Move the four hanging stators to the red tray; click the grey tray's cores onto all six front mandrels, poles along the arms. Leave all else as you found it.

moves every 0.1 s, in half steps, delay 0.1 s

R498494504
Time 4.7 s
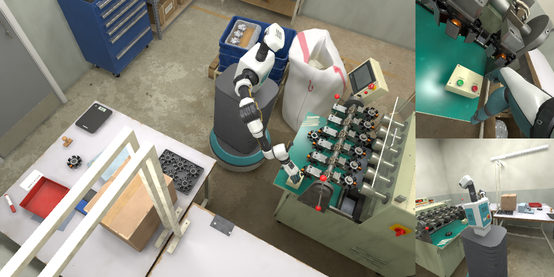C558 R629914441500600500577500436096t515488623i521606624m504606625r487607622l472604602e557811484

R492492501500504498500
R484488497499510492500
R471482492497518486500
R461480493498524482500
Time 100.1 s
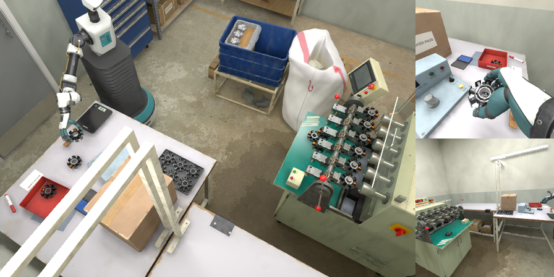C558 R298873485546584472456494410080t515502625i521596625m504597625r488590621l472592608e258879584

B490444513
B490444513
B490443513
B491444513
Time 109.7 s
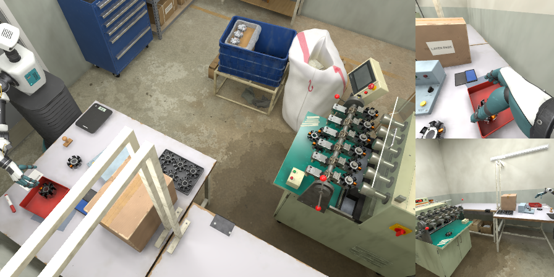C558 R265861420556581518539494408096t516491624i521602625m504603625r488603622l473600605e188874483

R505392530500514498500
R506394528500512498500
R504408524500510500500
R504432520500508500500
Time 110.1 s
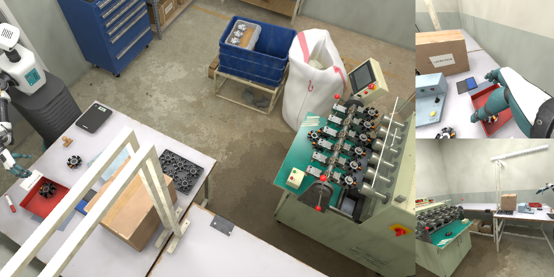C558 R266841424558581513531493405096t516491624i521602625m504603625r488603622l473600605e200867482

R501456512500506500500
R501480506
hold
hold
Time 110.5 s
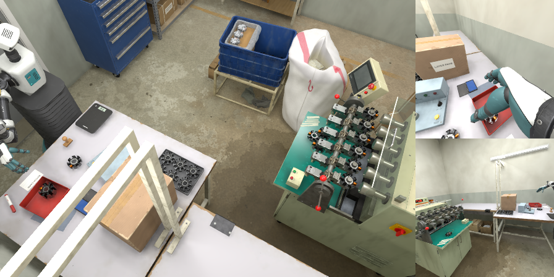C558 R266836425558581511528493404096t516491624i521602625m504603625r488603622l473600605e204864483

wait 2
B501504501
B503510502
B505517503
B506524505
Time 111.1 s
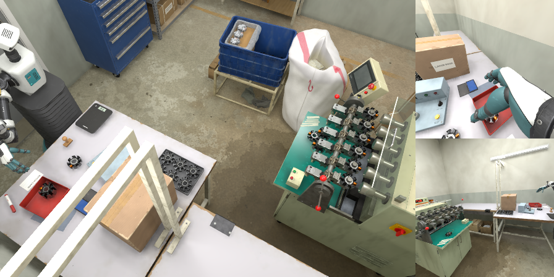C558 R268836427558580512528493404096t516491624i521602625m504603625r488603622l473600605e208864485

B508532507
B510539508
B512545509
B513551511
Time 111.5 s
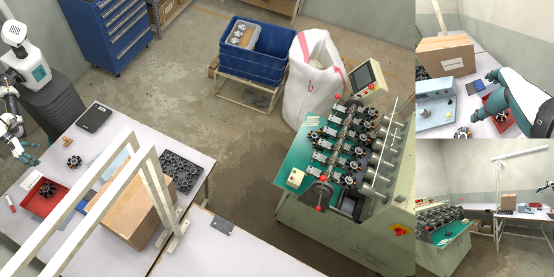C558 R282836439558581513530493405096t516491624i521602625m504603625r488603622l473600605e221864497

B514556512
B515560513
B517564514
B518568515
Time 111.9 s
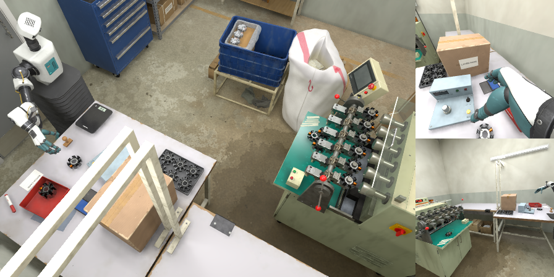C558 R305836459557581515534493406096t516491624i521602625m504603625r488603622l473600605e243864516

B518570515
B518572515
B518574515
B519575516
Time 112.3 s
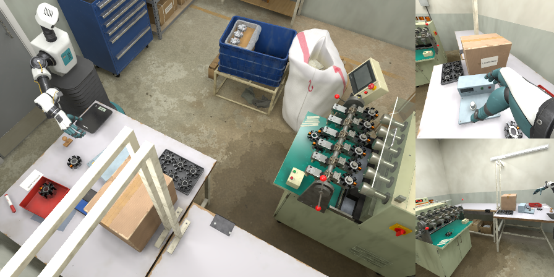C558 R332836486557581517538493408096t516491624i521602625m504603625r488603622l473600605e268864540

B519574516
B518572515
B518571515
B517568514
